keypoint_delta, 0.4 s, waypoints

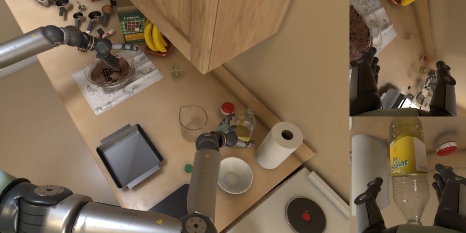R 250 897 446, 67 56 49, -59 -2 81, 115, tips 0 -67 145, 23 66 147, 0 66 147, -23 66 147. L -236 807 772, 72 67 17, 69 -72 -7, 126, tips 0 76 145, 23 -74 147, 0 -74 147, -23 -74 147. Camera 1044, -2 87 50, 100 2 0

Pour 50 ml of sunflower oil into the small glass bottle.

R459442469505501495497501506t500496500i500504500m500504500r500503500 L500500500
